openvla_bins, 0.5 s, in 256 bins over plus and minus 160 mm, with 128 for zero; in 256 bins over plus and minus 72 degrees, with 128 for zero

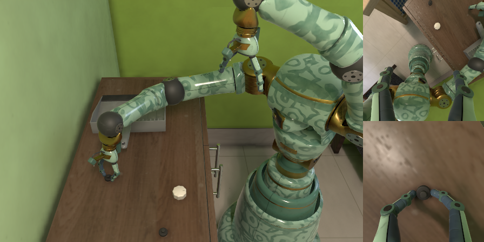R -210 158 912, -14 87 47, -82 -37 44, 20, tips 0 -16 96, 0 15 97. L 121 -88 652, 1 76 65, -71 -46 54, 83, tips 0 50 96, 0 -49 97. Camera 725, -1 -76 -65

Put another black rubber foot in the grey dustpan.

129 117 120 128 128 128 13 128 128 128 128 126 128 128 128 128 128 128 128 255 128 128 128 128 128 128
